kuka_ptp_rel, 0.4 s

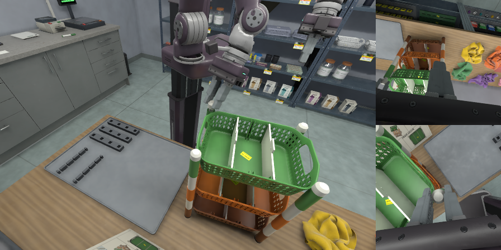R joints 9 0 26 124 -47 37 -55, 320 -330 394, -2 -44 -90, -100 6 -1, 23. L joints -19 1 24 99 23 44 -64, 416 -2 480, 13 -34 -93, 93 37 -1, 0. Torso joints 920. Base. Camera 567 -671 680, -52 51 -68, 67 74 5

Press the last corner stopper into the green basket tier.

R: PTP_REL {A1 -0.10, A2 0.77, A3 1.62, A4 -0.46, A5 -1.95, A6 -1.23, A7 2.52}
R: GRIP(1.5)
